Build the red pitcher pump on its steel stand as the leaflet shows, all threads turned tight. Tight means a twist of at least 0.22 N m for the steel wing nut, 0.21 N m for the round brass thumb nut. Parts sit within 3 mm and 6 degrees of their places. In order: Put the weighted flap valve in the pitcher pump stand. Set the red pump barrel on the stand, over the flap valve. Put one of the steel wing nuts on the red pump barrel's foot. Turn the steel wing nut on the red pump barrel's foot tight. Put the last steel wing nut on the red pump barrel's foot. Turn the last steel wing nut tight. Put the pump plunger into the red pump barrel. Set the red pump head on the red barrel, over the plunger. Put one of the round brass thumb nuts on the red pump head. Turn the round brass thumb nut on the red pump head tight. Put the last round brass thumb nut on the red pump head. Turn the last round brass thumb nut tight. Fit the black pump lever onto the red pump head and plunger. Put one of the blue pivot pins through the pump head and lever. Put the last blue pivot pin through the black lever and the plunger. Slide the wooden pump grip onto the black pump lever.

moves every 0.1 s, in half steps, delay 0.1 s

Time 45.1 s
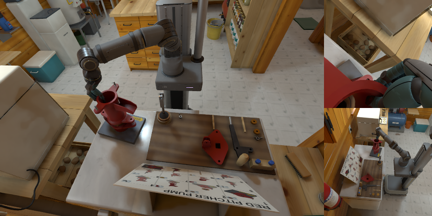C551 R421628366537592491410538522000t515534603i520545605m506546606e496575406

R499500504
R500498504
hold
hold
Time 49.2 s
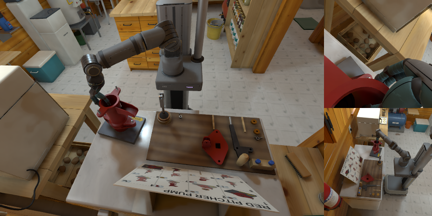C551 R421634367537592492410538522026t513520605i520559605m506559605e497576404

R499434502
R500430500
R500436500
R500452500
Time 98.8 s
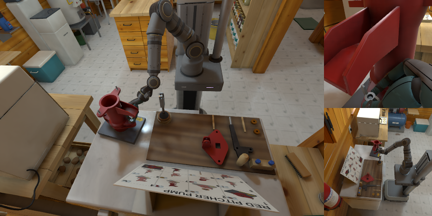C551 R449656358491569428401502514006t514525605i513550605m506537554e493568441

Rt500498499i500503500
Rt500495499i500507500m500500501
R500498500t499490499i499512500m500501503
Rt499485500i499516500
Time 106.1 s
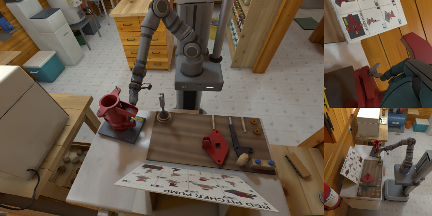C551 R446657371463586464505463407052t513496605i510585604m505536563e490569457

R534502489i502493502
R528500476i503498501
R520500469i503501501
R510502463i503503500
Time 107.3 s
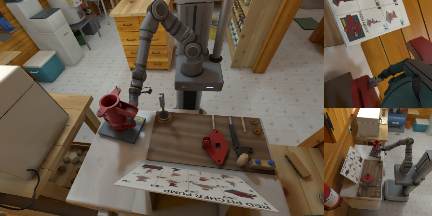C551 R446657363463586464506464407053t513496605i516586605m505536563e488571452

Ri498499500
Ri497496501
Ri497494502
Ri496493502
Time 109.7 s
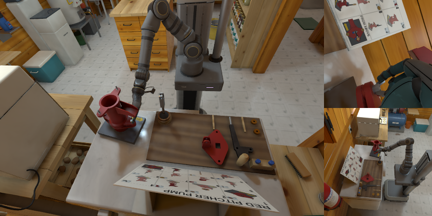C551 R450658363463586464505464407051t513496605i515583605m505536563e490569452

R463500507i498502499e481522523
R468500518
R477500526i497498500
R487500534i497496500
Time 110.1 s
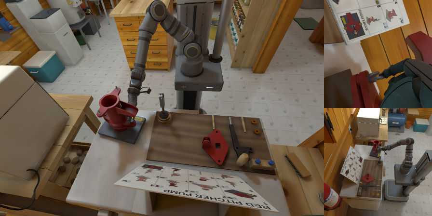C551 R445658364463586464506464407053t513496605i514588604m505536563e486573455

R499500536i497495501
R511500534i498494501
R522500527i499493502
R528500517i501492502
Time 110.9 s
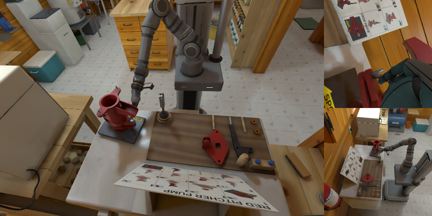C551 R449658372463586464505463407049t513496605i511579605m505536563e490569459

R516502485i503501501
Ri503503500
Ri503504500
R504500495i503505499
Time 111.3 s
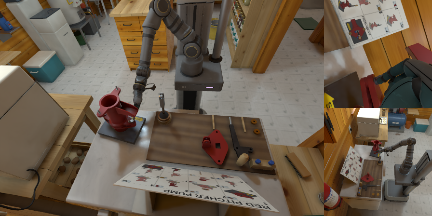C551 R451658370463586464505463407049t513496605i512578606m505536563e491569457

hold
Ri502505499
Ri502505499
Ri501505499
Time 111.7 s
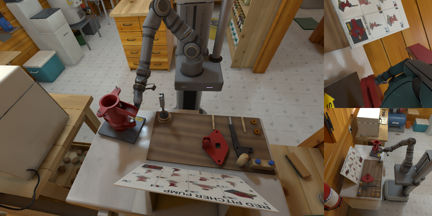C551 R451658370463586464505463407050t513496605i513580606m505536563e491568457

Ri501505498
R505498493i501506498
R509498488
R511498483i501507499
R510498478
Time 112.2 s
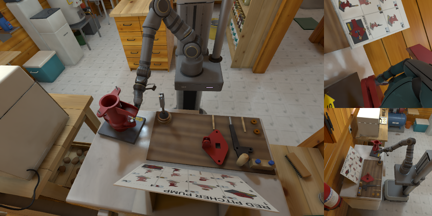C551 R452658370463586465504464407050t513496605i513580605m505536563e491568456

R508498478i502508498
R504500478i502510498
R502500477i503513497
R500502478i503515497
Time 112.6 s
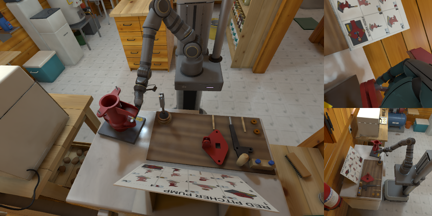C551 R453658368463586464504463407047t513496605i512576607m505536563e491568455

R500502478i503517495
Ri503520494
Ri503522493
Ri503524492
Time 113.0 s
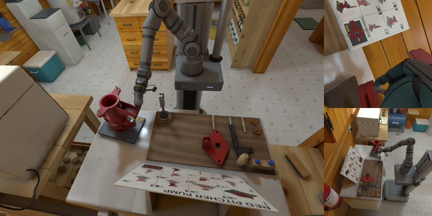C551 R453658367463586464505463407046t513496605i513573608m505536562e491568454

Ri503525491
Ri503527490
Ri503527489
Ri503525490
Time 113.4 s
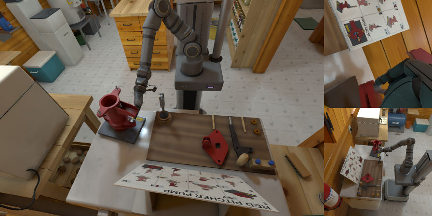C551 R452658367463586464505463407047t513496605i513574608m505536563e491569454

hold
R502502484
R504500478i503525493
R506498472i503526493
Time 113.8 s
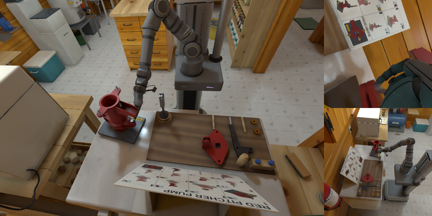C551 R452658367463586464505463407048t513496605i513576604m505536563e490569454

Ri503527493
Ri503529492
R502500477i504532491
Ri504534489
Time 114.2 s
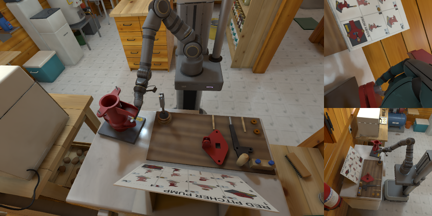C551 R453658366463586464504463407046t513496605i512573606m505536563e491569453

Ri505535487
Ri505537486
Ri505538485
hold
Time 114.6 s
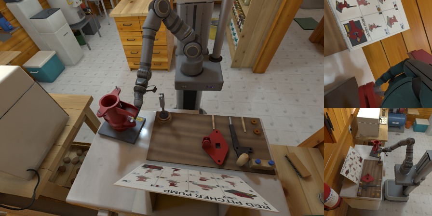C551 R453658366463586464504463407046t513496605i513573606m505536563e491569453

R502502477
R504502474i506539484
R505500470i506540483
R506500468
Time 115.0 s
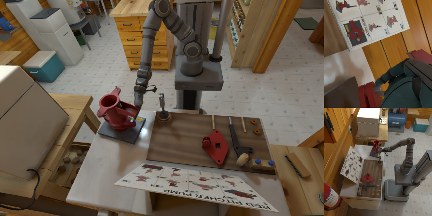C551 R453657366463586464504463407046t513496605i512573607m505536563e491569453

hold
Ri507541483
hold
Ri508542483
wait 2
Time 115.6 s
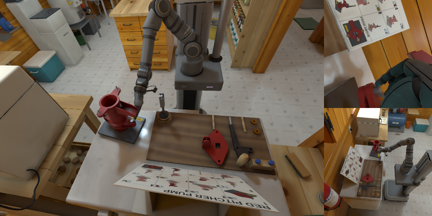C551 R453657365463586464504463407045t513496605i512571607m505536563e491568452

Ri509543483
R504502478t500503500i502518496
R507504488t500509500i501502499
R506504500t500511500i500500498
R504506517t500510500i501504498
R502498529t500509500i500500499
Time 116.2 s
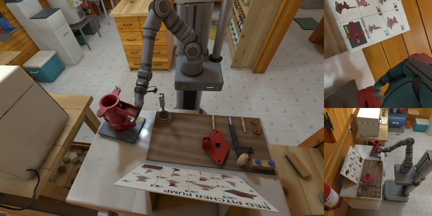C551 R454658364463586464505463407035t513504605i513566606m505536562e491568452

R503486527t500499500i500495500e512490526
R501474520t500501500i500489499m500500498e519486524
R504468523t500501500i500498500m500501500
R509470533t500503500m500500501
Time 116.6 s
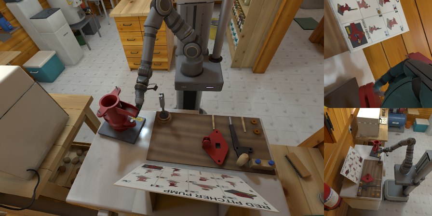C551 R454656368463586464505463407029t513508605i513564605m505536562e493567456

R513478550502502501500t500504499m500500501
R508490563508506501500t500504500
R485500569524520505500t500504499i500495499m500500499
R464504568541534505500t500502500i500500499m501500500
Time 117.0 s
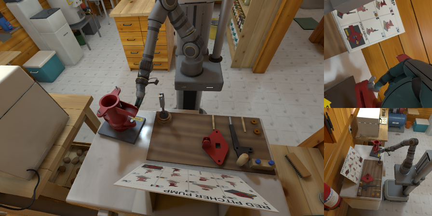C551 R456652376462586466504465407025t513512604i513565605m505537563e501562459

R454498566554546503500i500501500m501500500
R465488559556548498500m500500501
R488476543548542492500m499500500
R510468525535532486500
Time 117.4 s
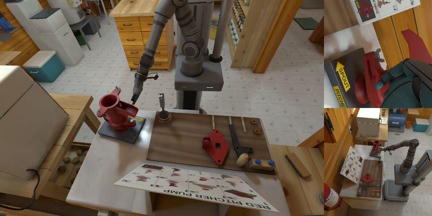C551 R449652388457590498484490402023t513514604i513564605m506536562e512556453

R525462512526524482500e511500538
R555448491516514474500e499506559
R587434469506504466500e492514572
R612418448496494460500
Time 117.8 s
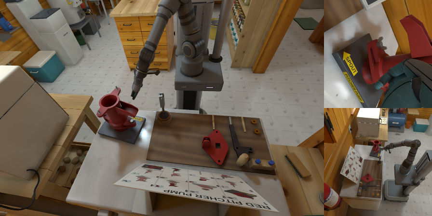C551 R453646392467592520468509406024t513514604i513565605m505536562e515556458

R622410437485486460500
R622408431478478462500
R617412429474474467500
R598426439476474474500
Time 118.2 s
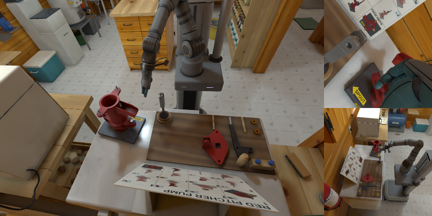C551 R472633383487598514475510404024t513514604i513565605m505536562e511560471

R576444452480480480500
R546466468486486486500
R523482483
hold
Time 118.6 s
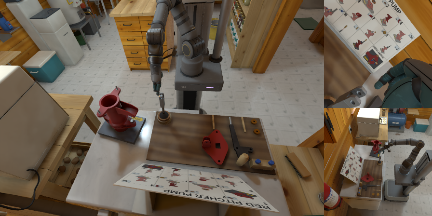C551 R487623374499600501488501401024t513514604i513565605m505536562e506564475

hold
hold
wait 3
R500502496
hold
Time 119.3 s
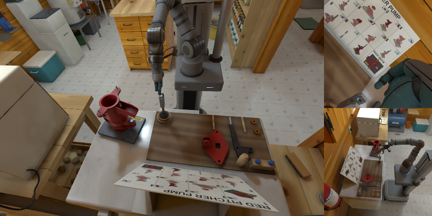C551 R488622373500600500490500401024t513514604i513565605m505536562e505564475

hold
hold
hold
R500514500500504500500
R500530500500508500500
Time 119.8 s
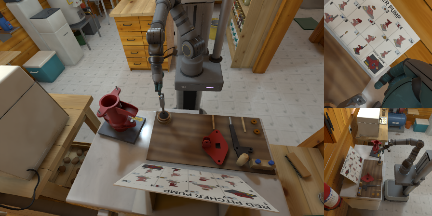C551 R488622373500600500489500401024t513514604i513565605m505536562e505564475

R500542500500508500500
R501546498500506500500
R499540497
R501532498
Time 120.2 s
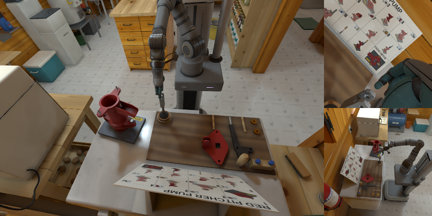C551 R488629373500600500485500401024t513514604i513565605m505536562e506563474

hold
R500510500
hold
hold
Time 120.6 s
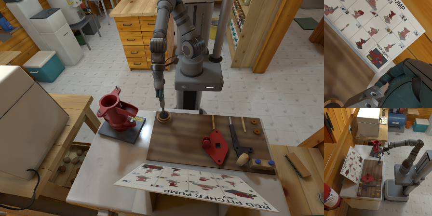C551 R488632373500600500485500401024t513514604i513565605m505536562e506563473

hold
Rt500503500i500497500
Rt500505500i500495500
hold
Rt500504500i500495500
Rt500504500i500495500
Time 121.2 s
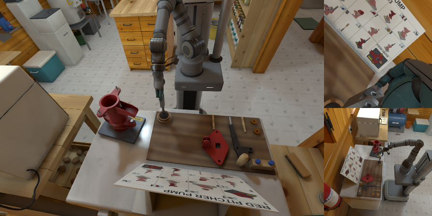C551 R488632373500600500485500401018t513518604i513561605m505536562e506563473

Rt500504500i500495500
Rt500504500i500495500
Rt500504500i500495500
Rt500504500i499500500
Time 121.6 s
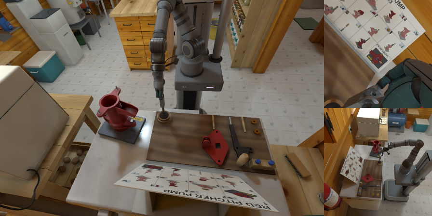C551 R488632373500600500485500401011t513522605i513556605m505536562e506563473

Rt499500500i500498500
Rt501516495i503482494m500500499
Rt503530486i506468484m500500497
R499496497t505540476i508461474
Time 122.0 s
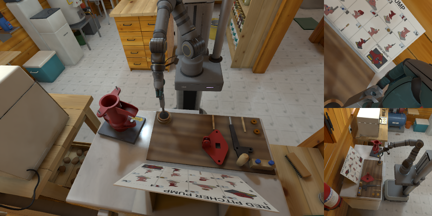C551 R488632373500600500485500401008t513524605i513554606m505536562e506563473

R498482499t505539477i507463476m500500497
R500466500t505536480i507466479m500500497
R500448500t505538477i508463475
R501440498m500500497
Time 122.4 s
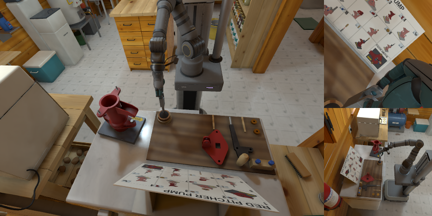C551 R488630373500600499485499401005t514526604i513552605m505537558e506563473

R501434498
R499436497m500500498e507498505
R500452500m500500498
hold
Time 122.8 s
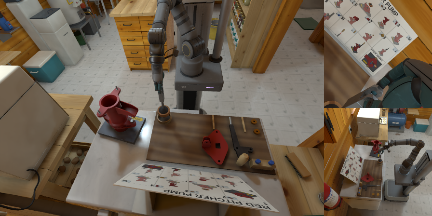C551 R488621373500600500485500401005t514527604i513553605m505537555e507563475

hold
Rt504537478m500501499
hold
hold
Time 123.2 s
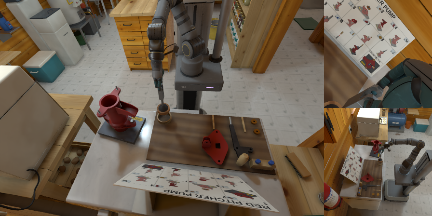C551 R488618373500600500485500401005t514527604i513553605m505537554e507563475

B502496500
B507485501
B513472502
B516465503
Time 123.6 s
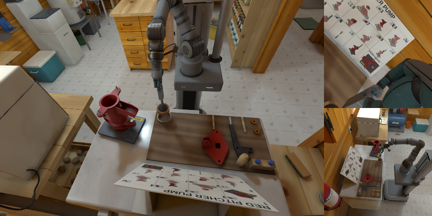C551 R487618373500600500485500401005t514527604i513553605m505538553e505563474

B514468503
B509481502
hold
R510494502
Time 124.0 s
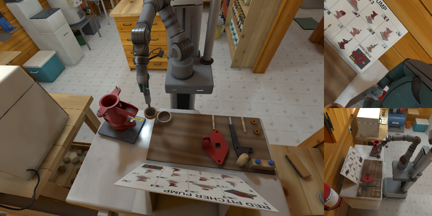C551 R472618367500600500486500401005t514527604i513553605m505538553e492563470

hold
hold
hold
hold
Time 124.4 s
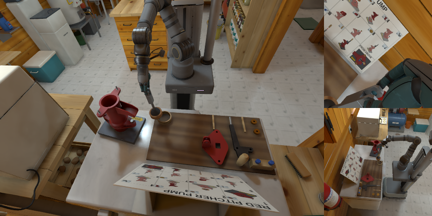C551 R474618368500600500486500401005t514527604i513553605m505538553e492563470

R500492500
R500472500
R501444498
R499400497
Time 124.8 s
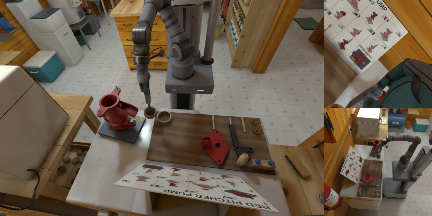C551 R474617368500600500486500401005t514527604i513553605m505538553e492563470

R497366497
R491344496
R483338494500502500500e508482462
R461348483500504500500
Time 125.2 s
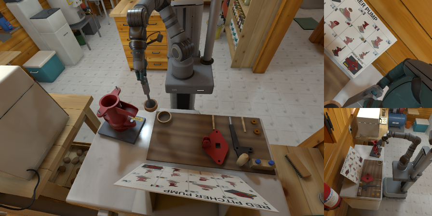C551 R473599367500600500486500401005t514527604i513553605m505538553e492563469

R435364473500506500500
R403390468500508500500
R379416469500512500500
R363444478499514502500
